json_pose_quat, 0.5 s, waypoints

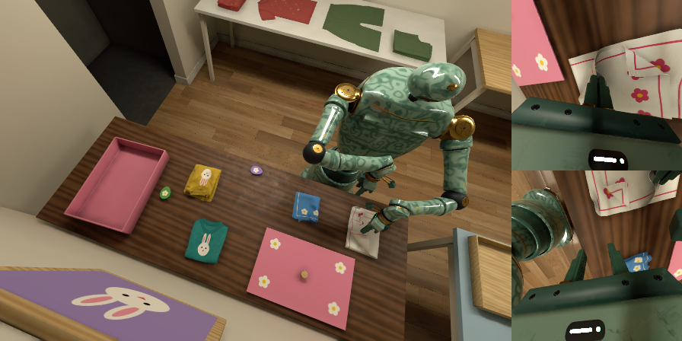R 361 -21 140, 15 0 -99, 99 -2 15, 40. L 527 61 64, 36 -22 -91, -78 46 -42, 2. Base. Camera 883 -427 1124, -42 -9 -90, -31 95 5
{"right": {"position": [0.361, -0.021, 0.140], "rotation": [0.055, 0.712, 0.698, 0.054], "gripper": 0.040}, "left": {"position": [0.527, 0.061, 0.064], "rotation": [0.106, -0.482, 0.849, -0.188], "gripper": 0.002}, "base": [0.000, 0.000, 0.000]}

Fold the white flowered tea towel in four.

{"left": {"position": [0.548, 0.042, 0.066], "rotation": [0.043, -0.444, 0.891, -0.081], "gripper": 0.005}}
